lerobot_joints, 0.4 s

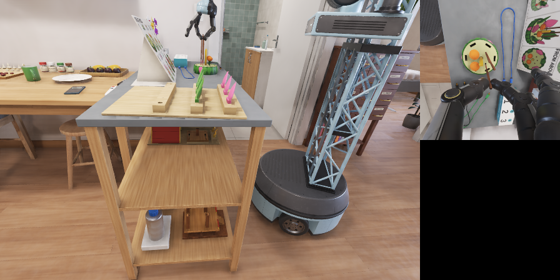R joints -1 33 -3 108 7 32 -32, 723 -4 1051, 12 3 -99, 89 43 12, 0, tips 0 -14 175, 30 94 176, 0 10 178, -30 94 176. Torso joints 625. Base. Camera 262 1193 1072, 27 -83 -48, -94 -33 5
{"j1.pos": -1.5, "j2.pos": 33.2, "j3.pos": -3.3, "j4.pos": 108.3, "j5.pos": 6.7, "j6.pos": 32.0, "j7.pos": -32.3, "grip.pos": 0, "thumb_x.pos": 0.0, "thumb_y.pos": -13.5, "thumb_z.pos": 175.3, "index_x.pos": 30.3, "index_y.pos": 94.2, "index_z.pos": 176.4, "middle_x.pos": 0.0, "middle_y.pos": 9.8, "middle_z.pos": 178.1, "ring_x.pos": -30.3, "ring_y.pos": 94.2, "ring_z.pos": 176.3, "t1.pos": 625.0, "forward.pos": 0.0, "left.pos": 0.0, "turn_left.pos": 0.0}

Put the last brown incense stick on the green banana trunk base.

{"j1.pos": -1.4, "j2.pos": 33.3, "j3.pos": -3.2, "j4.pos": 108.6, "j5.pos": 6.8, "j6.pos": 31.4, "j7.pos": -32.4, "grip.pos": 0, "thumb_x.pos": 0.0, "thumb_y.pos": -2.2, "thumb_z.pos": 170.6, "index_x.pos": 30.3, "index_y.pos": 94.5, "index_z.pos": 176.5, "middle_x.pos": 0.0, "middle_y.pos": -8.4, "middle_z.pos": 170.0, "ring_x.pos": -30.3, "ring_y.pos": 94.0, "ring_z.pos": 176.4, "t1.pos": 625.0, "forward.pos": 0.1, "left.pos": 0.0, "turn_left.pos": 0.0}
